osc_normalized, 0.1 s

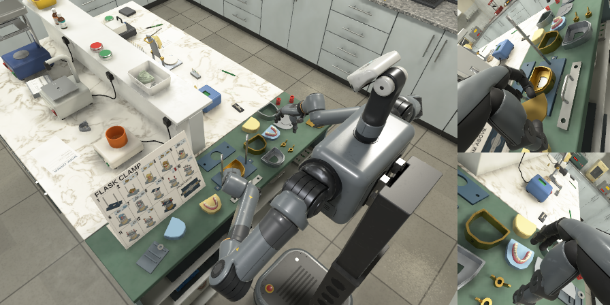R 467 -251 1033, 1 0 -100, 100 3 1, 81, tips 17 -2 124, 28 95 125, 6 96 125, -17 96 121. L 399 154 1015, 8 1 -100, -73 68 -6, 23, tips 18 -19 108, 26 -73 109, 6 -44 67, -13 -41 60. Base. Camera -144 700 2180, 46 -44 -78, -69 -72 0

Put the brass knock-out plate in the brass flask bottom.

[0.000, 0.000, 0.000, 0.000, 0.000, 0.000, -0.68, 0.000, 0.000, 0.000, 0.000, 0.000, 0.000, 0.000, 0.000, 0.000, 0.000, 0.000, 0.000, 0.032, -0.115, -0.020, -0.010, 0.009, 0.095, 0.84, 0.000, 0.000, 0.000, 0.000, 0.000, 0.000, 0.000, 0.000, 0.000, 0.000, 0.000, 0.000, 0.000, 0.000, 0.000]
